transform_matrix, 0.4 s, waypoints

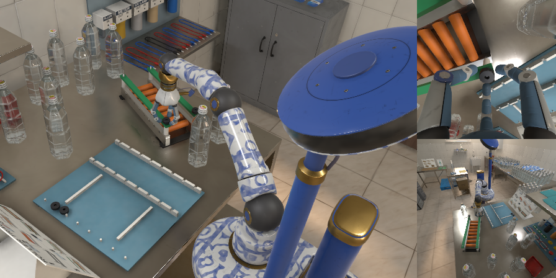R 620 -258 137, 1 0 -100, -36 93 0, 39, tips 0 -28 147, 24 14 146, -24 14 147. Base. Camera -194 777 1200, 39 -65 -66, -81 -58 9
matrix: -0.935 -0.356 0.009 0.620 -0.356 0.935 0.000 -0.258 -0.009 -0.003 -1.000 0.137; gripper: 0.039; thumb: 0.000 -0.028 0.147; index: 0.024 0.014 0.146; middle: -0.024 0.014 0.147
base: 0.000 0.000 0.000

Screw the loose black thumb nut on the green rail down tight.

matrix: -0.944 -0.331 0.009 0.620 -0.331 0.944 0.000 -0.257 -0.008 -0.003 -1.000 0.136; gripper: 0.030; thumb: 0.000 -0.023 0.147; index: 0.020 0.012 0.146; middle: -0.020 0.011 0.147
